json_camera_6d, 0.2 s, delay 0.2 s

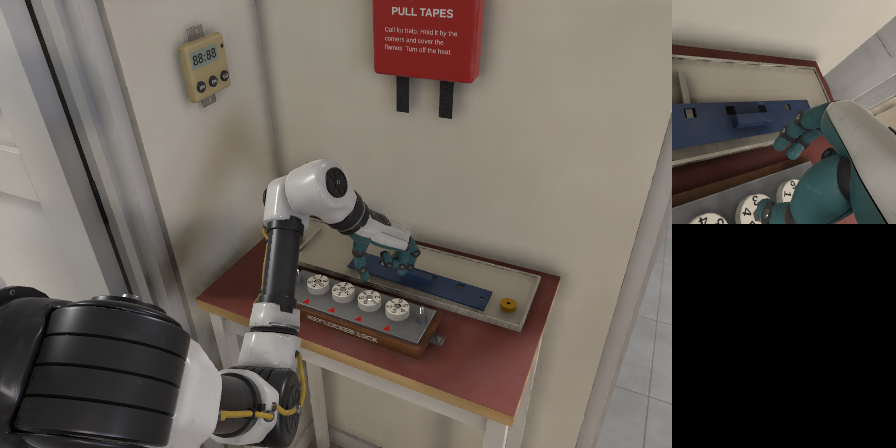R 80 78 924, 5 82 57, 95 -20 22, 47, tips 15 16 124, 24 78 126, 6 78 125, -10 41 66, -21 40 59. Base. Camera 1525, -6 -84 -54
{"arm": {"position": [0.080, 0.078, 0.924], "rotation": [-0.294, -0.530, 0.795, 0.955, -0.204, 0.217], "gripper": 0.047, "thumb": [0.015, 0.016, 0.124], "index": [0.024, 0.078, 0.126], "middle": [0.006, 0.078, 0.125], "ring": [-0.010, 0.041, 0.066], "little": [-0.021, 0.040, 0.059]}, "base": [0.000, 0.000, 0.000]}

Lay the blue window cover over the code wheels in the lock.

{"arm": {"position": [0.128, 0.052, 0.955], "rotation": [0.273, -0.592, 0.758, 0.961, 0.127, -0.247], "gripper": 0.048, "thumb": [0.015, 0.016, 0.124], "index": [0.024, 0.079, 0.126], "middle": [0.006, 0.078, 0.125], "ring": [-0.010, 0.040, 0.066], "little": [-0.021, 0.039, 0.059]}, "base": [0.000, 0.000, 0.000]}
